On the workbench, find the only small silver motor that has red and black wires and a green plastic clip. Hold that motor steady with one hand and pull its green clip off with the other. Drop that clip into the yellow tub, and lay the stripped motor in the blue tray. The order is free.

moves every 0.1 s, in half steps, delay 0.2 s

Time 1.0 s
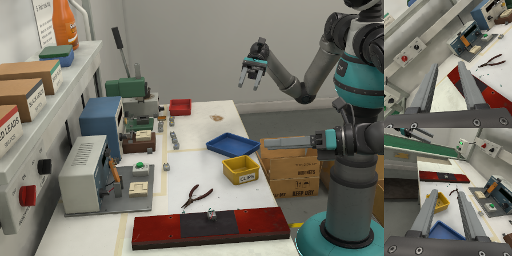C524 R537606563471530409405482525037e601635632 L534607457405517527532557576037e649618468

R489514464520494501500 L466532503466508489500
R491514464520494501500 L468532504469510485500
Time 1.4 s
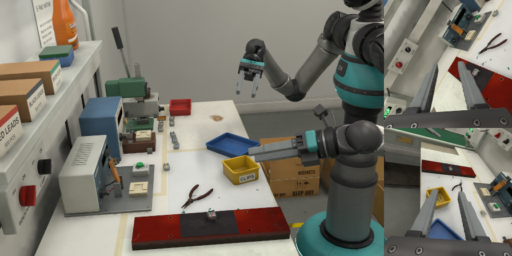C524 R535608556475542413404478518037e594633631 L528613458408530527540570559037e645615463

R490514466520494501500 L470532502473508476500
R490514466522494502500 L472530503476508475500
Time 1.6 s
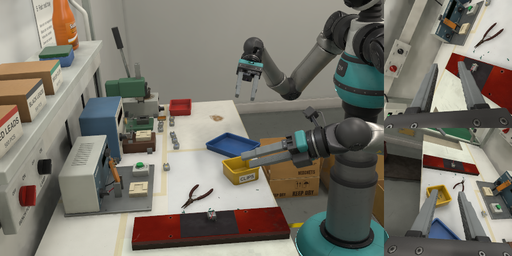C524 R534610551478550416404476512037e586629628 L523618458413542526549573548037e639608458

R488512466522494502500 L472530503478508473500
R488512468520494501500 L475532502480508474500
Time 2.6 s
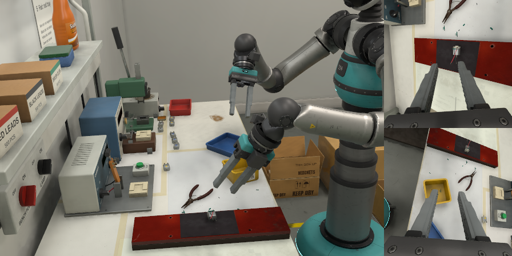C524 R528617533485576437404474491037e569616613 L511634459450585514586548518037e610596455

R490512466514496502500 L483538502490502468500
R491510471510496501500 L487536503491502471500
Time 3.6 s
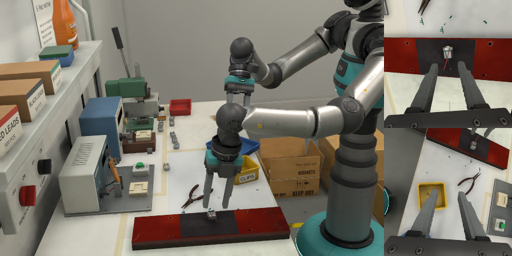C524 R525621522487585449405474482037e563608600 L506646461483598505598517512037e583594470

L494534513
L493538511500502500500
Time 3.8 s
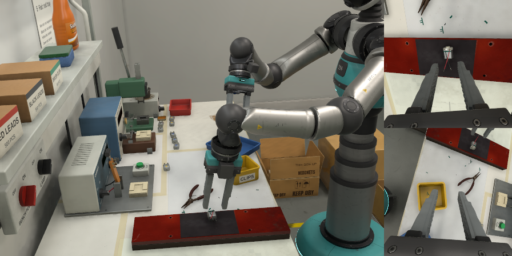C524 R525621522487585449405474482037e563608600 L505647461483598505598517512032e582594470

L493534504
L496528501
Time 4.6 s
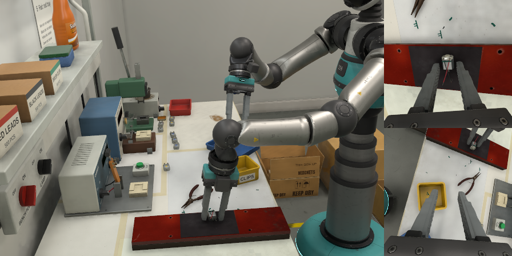C524 R525621522487585449405474482037e563608600 L504656463483598505598516511027e581597473

hold
hold
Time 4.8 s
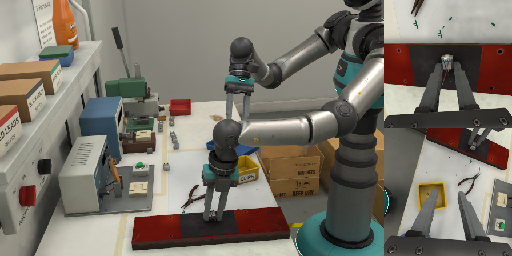C524 R525621522487585449405474482037e563608600 L504656463483598505598516511021e581597473

hold
R499500489496500499500 L504474509501500502500
R497500479495498497500 L507450520505500503500
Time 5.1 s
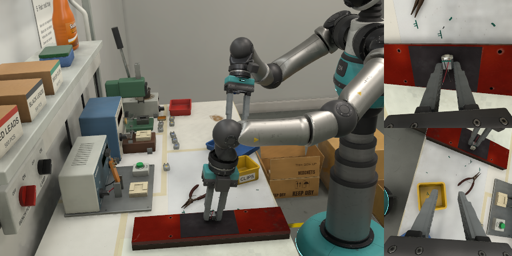C524 R525621522487585449405474482037e563608600 L504656463483598505598516511020e581597473

R497502472491496496500 L518444542516498508500
R495504472489496495500 L528448565526498513500
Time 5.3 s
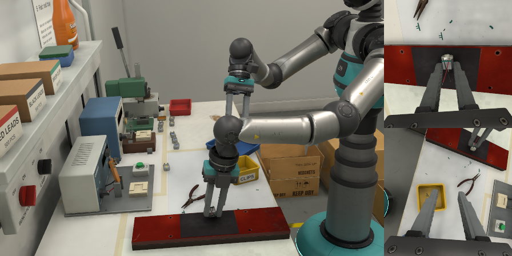C524 R524621520488584447405475482037e563608599 L505651465481598506598518511020e583597471

R498508470487496494500 L534460575531498516500e564522461
R498512470486494496500 L533474579535498517500e565520465
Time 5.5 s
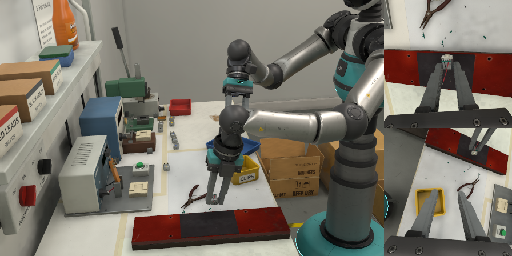C524 R524622517490582444405476481037e563608598 L506647470478597512597521513020e585598469

R497514472486494496500 L533484579537498518500e565526474
R498514477489496495500 L533488579535498517500
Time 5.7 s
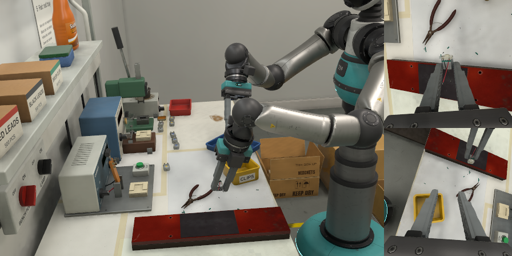C524 R524623513493579439405477480037e565609596 L511642480470592526595526518020e596601463

R497516481489496495500 L533490579533498517500
R499518481491496496500 L531494577529498516500
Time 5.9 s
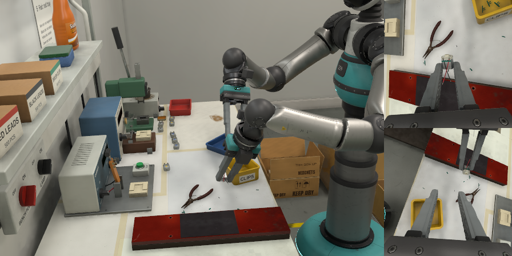C524 R523625511496576436405478480037e565609595 L515641488463585537593530523020e603604461

R500518484492496498500 L526498565524500512500
R500514485494498498500 L522500551516500508500
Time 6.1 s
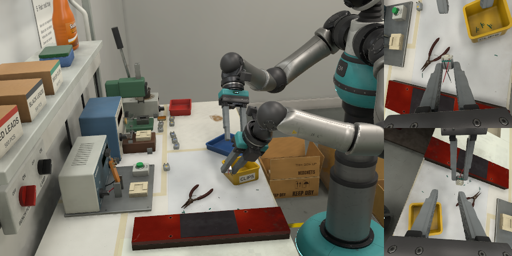C524 R523627509499574433405479479037e566610594 L518640497458579545591533527020e609607460

R498508493496500499500 L513500530509500504500
hold
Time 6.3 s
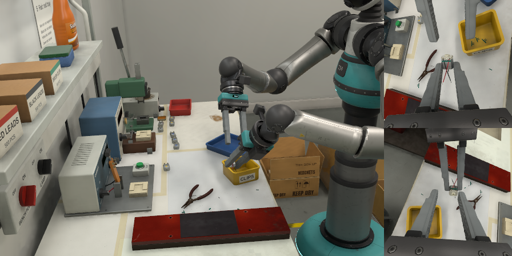C524 R523628507500573431405479478037e567611593 L521640502455574550589534529020e613609460

hold
hold
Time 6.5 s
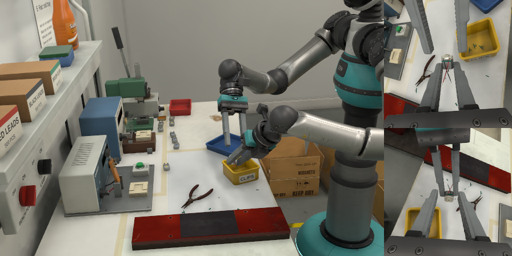C524 R523628507500572430405479479037e567611593 L521640504455573551589534530020e614609460

hold
R498510493500500500485
R495518486
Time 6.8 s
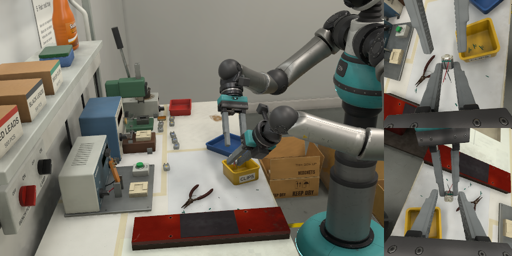C524 R523628507500572431405479479037e567611593 L521640504455573551589534530020e614609460

R496520482500498500500
R496518484
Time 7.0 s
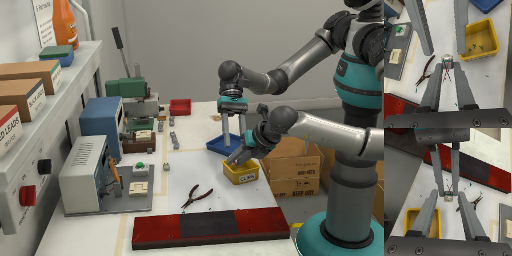C524 R522631505500572431405479479037e567611592 L521640504455573551589534530020e614609460

R497516489
R498512493
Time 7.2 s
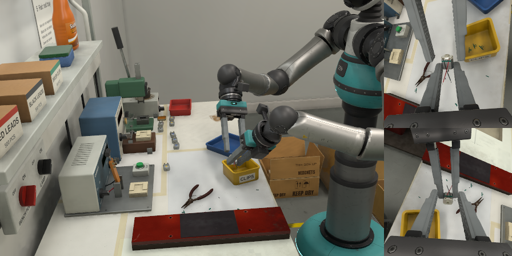C524 R522632504501572431405479478037e567611591 L521640504455573551589534530020e614609460

hold
R500502500
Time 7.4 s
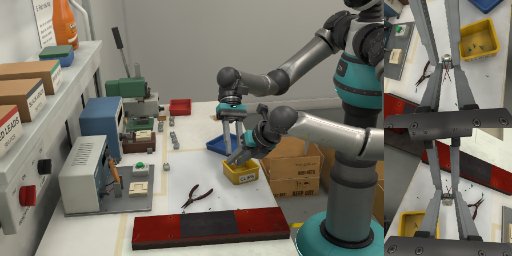C524 R522634503500572431405479478022e568611590 L521640504455573551589534530020e614609460

R500502500500500500489
hold
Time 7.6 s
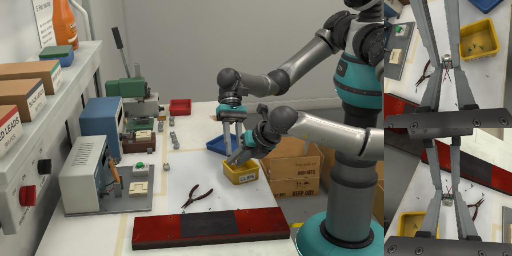C524 R522634503500572431405479478022e568611590 L521640504455573551589534530020e614609460

R500500500
hold
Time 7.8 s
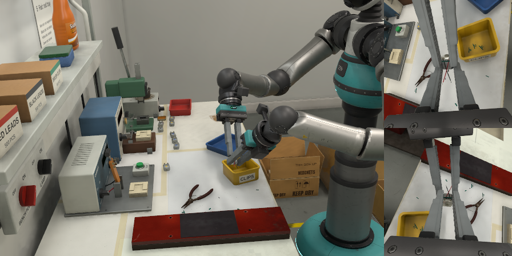C524 R522634503500572430405479478016e568611590 L521640504455573551589534530020e614609460

R500500500500500500494
R501498498
R501494498
R503490495
R503488495
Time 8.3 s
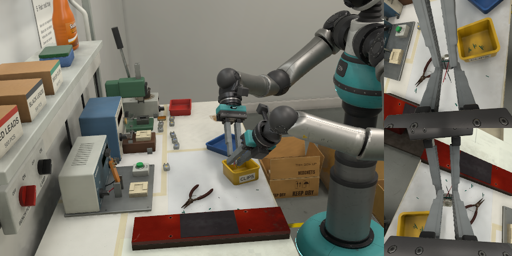C524 R522634503500572431405479478015e568611590 L521640504455573551589534530020e614609460

R505486497
R504484499
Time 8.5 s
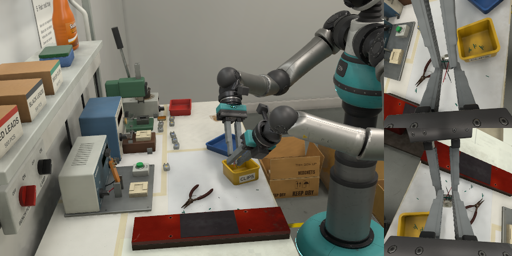C524 R522633502500572430405479478015e567610589 L521640504455573551589534530020e614609460

R502488499
hold
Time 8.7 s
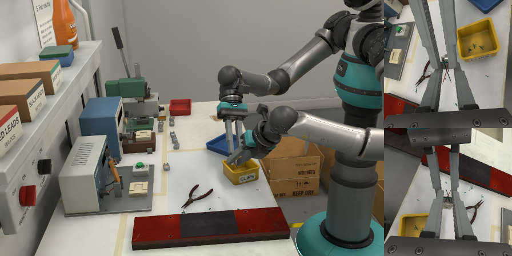C524 R523631502500572431405479478015e567610589 L521640504455573551589534530020e614609460

R500500500
hold
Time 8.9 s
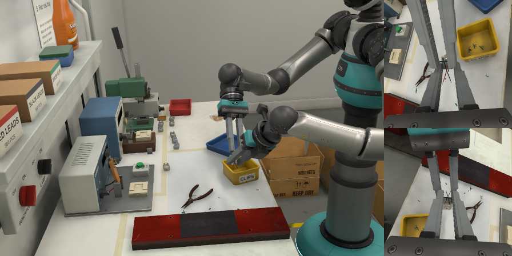C524 R523630502500572431405479478015e567610589 L521640504455573551589534530020e614609460

R501502504
R502504523506502502500
R507506545514506504500
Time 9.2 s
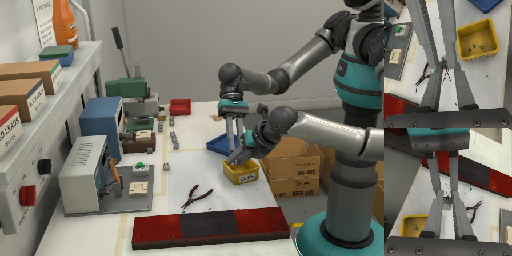C524 R523630502500572430405479478015e567610589 L521640504455573551589534530020e614609460

R513508553519508507500
R517514554524508511500
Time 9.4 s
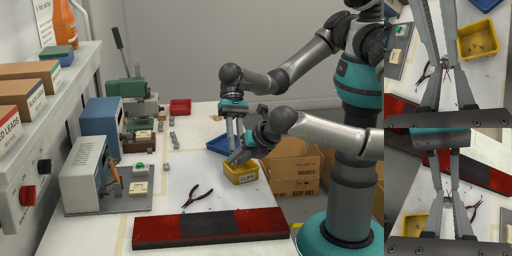C524 R523630504499573432405479478015e567610591 L521640504455573551589534530020e614609460

R520520549528510512500
R520524542530510510500
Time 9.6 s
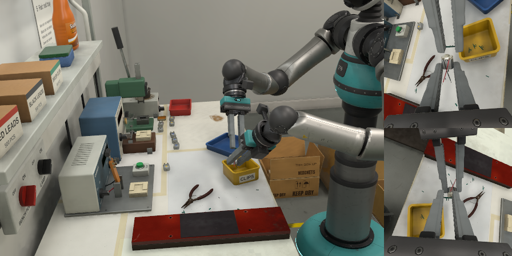C524 R524631510495577437405478480015e567612594 L521640504455573551589534530020e614609460

R521528537528510510500
R520534534528510512500
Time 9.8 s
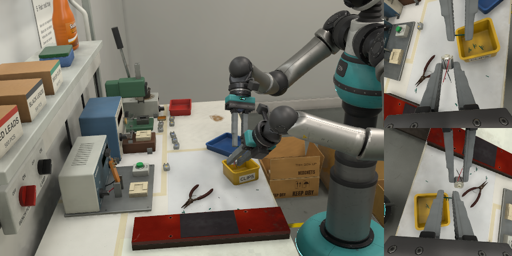C524 R526633515489583445405475481015e568614597 L521640504455573551589534530020e614609460

R516542527526510511500
R510544517525510509500e503502497
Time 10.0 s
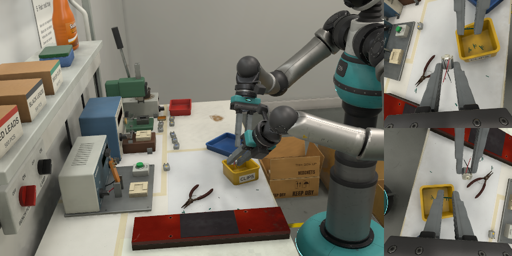C524 R529637520483589457405473482015e569615599 L521640504455573551589534530020e614609460

R503544505521508508500
R496538499515506506500
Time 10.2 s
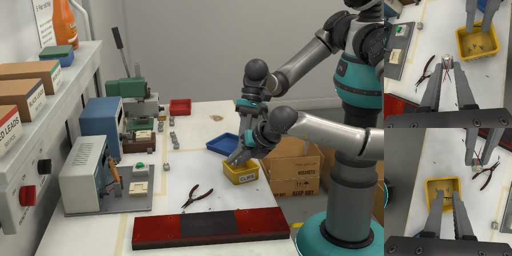C524 R531642523477592467406471483015e569616598 L521640504455573551589534530020e614609460

R499522498508502502500
R500508500
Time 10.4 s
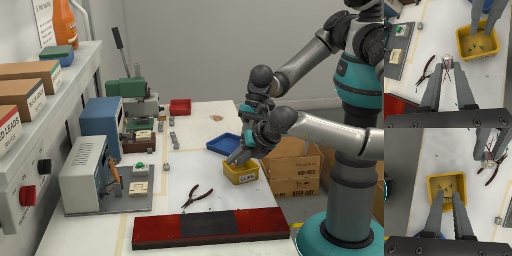C524 R531646523474593474406469484015e569616597 L521640504455573551589534530020e614609460

hold
hold
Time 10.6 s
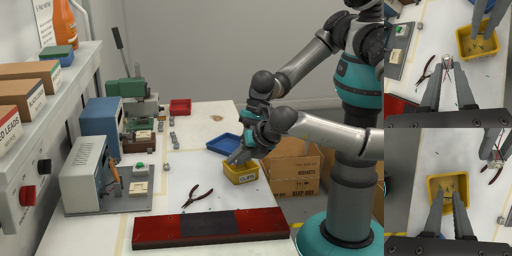C524 R531648523473594477406469483015e570616596 L521640504455573551589534530020e614609460

R488506513
R479512525
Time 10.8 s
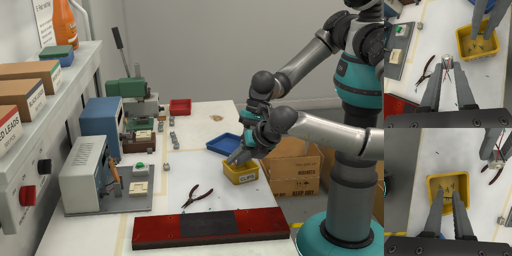C524 R531648523473594476406469483015e570616596 L521640504455573551589534530020e614609460

R479526517
R484536500
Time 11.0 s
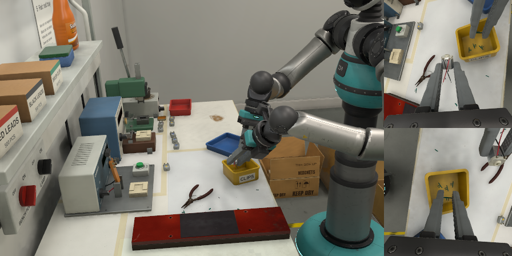C524 R529649525474594477406469483015e569616597 L521640504455573551589534530020e614609460

R487536493
R491528494499500502514
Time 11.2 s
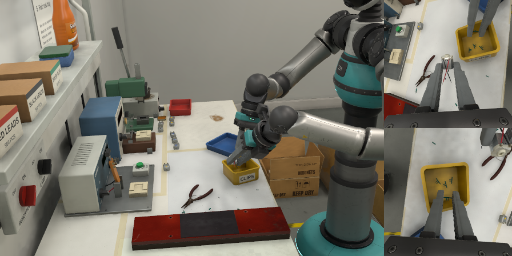C524 R527653526474594476406470483015e570616599 L521640504455573551589534530020e614609460

R497514495499500502509
hold
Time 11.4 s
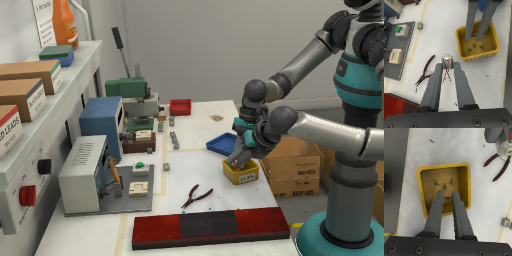C524 R525657525473593477406469483016e571618598 L521640504455573551589534530020e614609460

R500500500
R501496502
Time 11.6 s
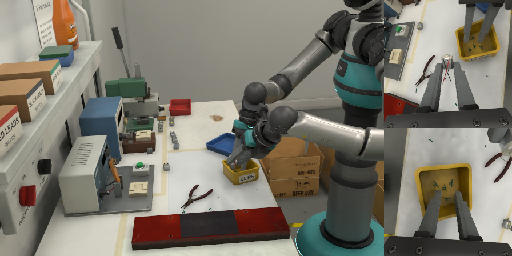C524 R525657525473593476406469483024e571618598 L521640504455573551589534530020e614609460

R508472508
R514446516e488488515
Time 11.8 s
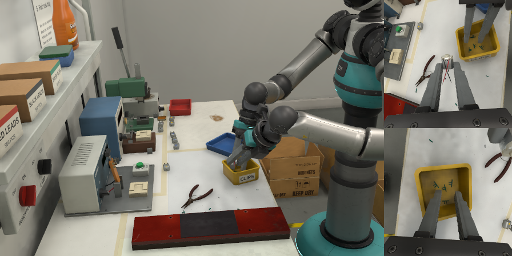C524 R525657525473593476406469483024e571618598 L521640504455573551589534530020e614609460

R518426532e483484526
R518420550501500498526
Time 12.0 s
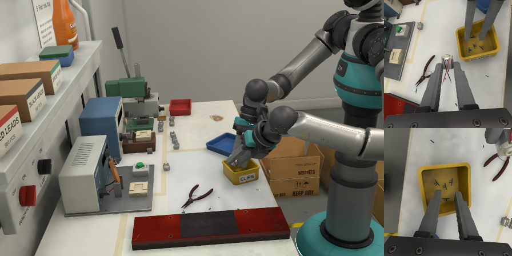C524 R527651527473593476407468484024e570617600 L521640504455573551589534530020e614609460

R515428570502500499500
R509444585506502500500 L501500504
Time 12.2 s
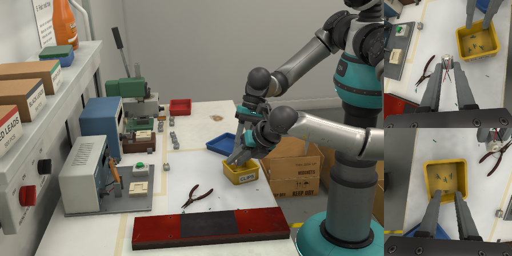C524 R529642532473593476406469484028e568615603 L521640504455573551589534530020e614609460

R501458598508502500500 L502500523497500497500
R497468605508502500500e492478578 L505500545493500496500
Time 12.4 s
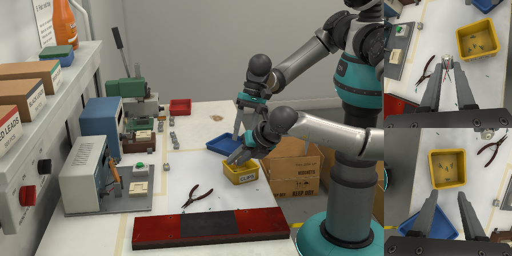C524 R530636541472594478406469484046e567614609 L521640504455573551589534530020e614609460

R494478608510504501500e487458598 L505500566487502493500
R492480610510504501500e490444607 L508502581484502490500
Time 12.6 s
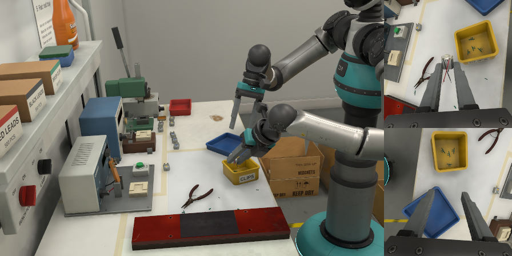C524 R530633549472594480406469483050e567614612 L522640507456574550590534529020e613610461

R492486608511504499500e502446602 L507502589480502489500
R492488608513504499500e512448596 L508502593478502488500
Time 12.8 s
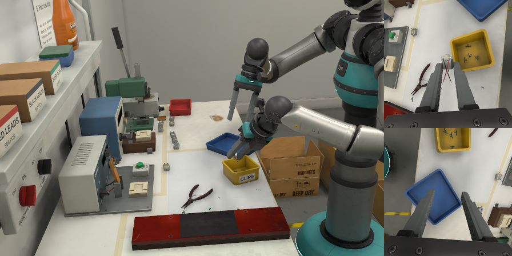C524 R529631561471594484407468484050e565610623 L522640515458578546591533526020e610611462

R490492609512504501500e523458587 L510506594478502488500
R488492608510502501500 L508508593477504486500
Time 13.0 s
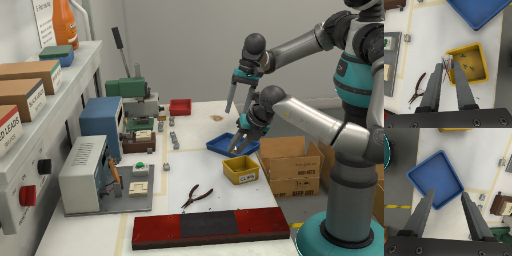C524 R528629575471595489406469484050e566601639 L523640527463585539593530523020e599613469

R490492609510502501500 L508510593477504486500
R488494608510504501500 L507512591477502486500
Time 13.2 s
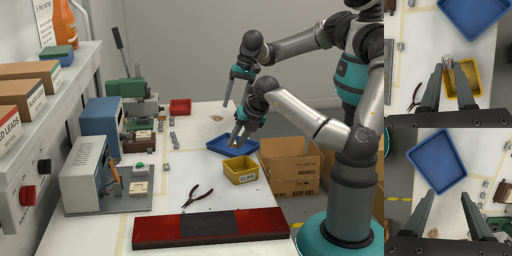C524 R527628587470595493406469484050e570598648 L525641538468589532594527519020e590614477

R488496608510504501500 L509518591476502488500
R488498607510504501500 L507522589478504488500
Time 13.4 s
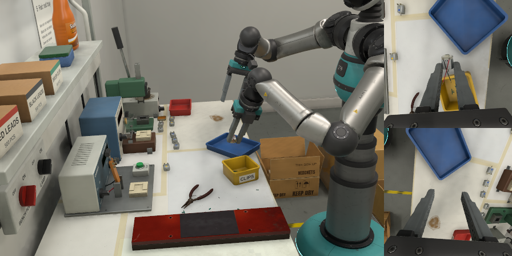C524 R526627599469595497406469484050e575596655 L525642548473593524596524516020e582614487

R488496598508502500500 L506530580484502490500
R490498586506502502500 L505538567487502493500
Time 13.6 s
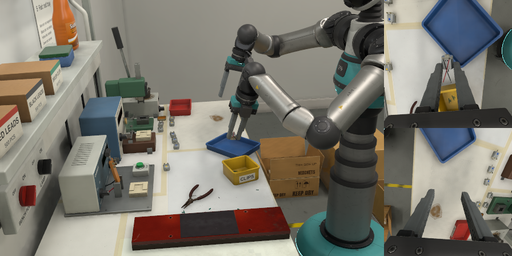C524 R524627608469595500406470484050e577595659 L526644555476596518597521513020e579614492

R492498570506502502500 L502542546491502496500
R494498554e525480523 L501540527
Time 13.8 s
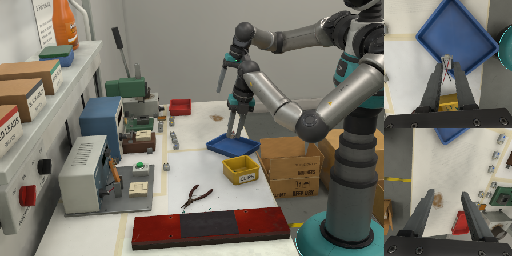C524 R523627621469595503406470484050e585591666 L527649565481598511598518511020e574614505

R497500528 L499526510
R500500508502500501500
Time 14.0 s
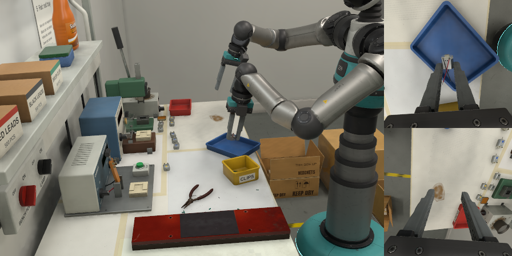C524 R522626626468595505406470484050e586591668 L527652568482598509598517510020e573614508

L500500500
hold
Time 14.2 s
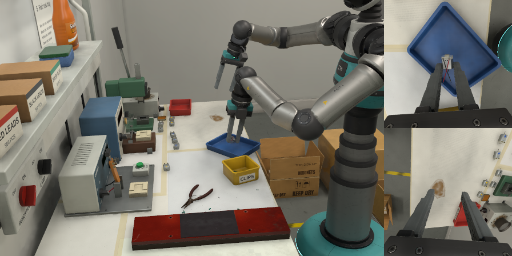C524 R522626628469595505406470483050e588589670 L527654569481598509598518510020e574616509

R500500500 L500502500
L500512500
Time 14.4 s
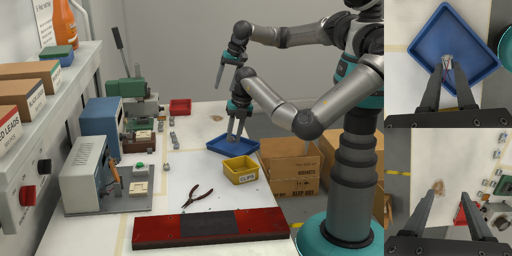C524 R522626628468595506406470483050e588589670 L527654569481598509598518510020e574616509

L500524500e503502497
L500526500
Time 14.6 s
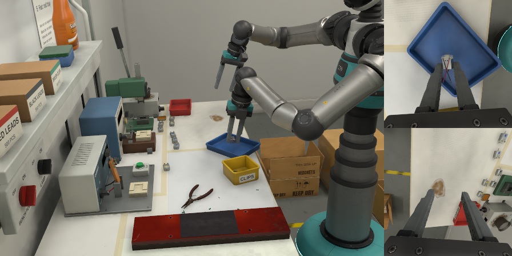C524 R522626628468595506406470483050e588589670 L527655569481598509598518510020e574616509

L500520500
L501516498
